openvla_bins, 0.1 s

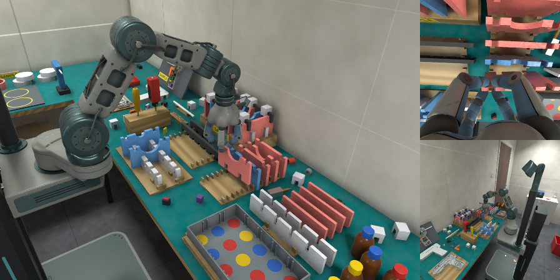R 43 18 1061, -1 85 53, -16 52 -84, 14, tips 0 -15 157, 16 0 156, 0 18 156, -19 0 156. Base. Camera 699, 1 -85 -53

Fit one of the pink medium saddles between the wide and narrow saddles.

115 123 128 128 116 120 0 128 128 128 128 128 128 128 128 128 128 128 128 128 128 128
